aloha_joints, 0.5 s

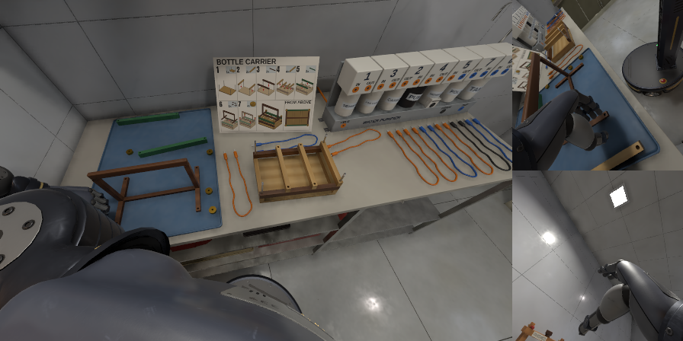R joints 137 20 -66 101 22 -77 70, 417 18 908, 98 20 -2, 1 5 100, 96, tips 15 -12 123, 21 106 124, 4 106 125, -13 107 122, -28 104 102. L joints 87 134 -117 103 116 -62 -99, 109 562 85, -10 13 -99, -58 80 16, 32, tips 15 -23 125, 21 -70 125, 4 -70 126, -13 -71 122, -28 -73 109. Torso joints 743. Base. Head 25 55. Camera 115 30 643, 52 24 -82, 42 -91 0
[1.519, 2.334, -2.041, 1.798, 2.033, -1.080, -1.729, 0.33, 0.015, -0.023, 0.125, 0.021, -0.070, 0.125, 0.004, -0.070, 0.126, -0.013, -0.071, 0.122, -0.028, -0.073, 0.109, 2.397, 0.346, -1.161, 1.761, 0.389, -1.345, 1.214, 1.00, 0.015, -0.012, 0.123, 0.021, 0.106, 0.124, 0.004, 0.106, 0.125, -0.013, 0.107, 0.122, -0.028, 0.104, 0.102, 0.743, 0.000, 0.000, 0.000, 0.429, 0.961]

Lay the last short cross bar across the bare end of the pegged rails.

[1.644, 2.145, -2.117, 1.367, 2.111, -1.225, -1.973, 0.34, 0.015, -0.023, 0.125, 0.021, -0.070, 0.125, 0.004, -0.070, 0.126, -0.013, -0.070, 0.122, -0.028, -0.073, 0.109, 2.399, 0.351, -1.158, 1.765, 0.391, -1.347, 1.213, 1.00, 0.015, -0.012, 0.123, 0.021, 0.106, 0.124, 0.004, 0.106, 0.125, -0.013, 0.107, 0.122, -0.028, 0.104, 0.102, 0.743, 0.000, 0.000, 0.000, 0.431, 0.959]
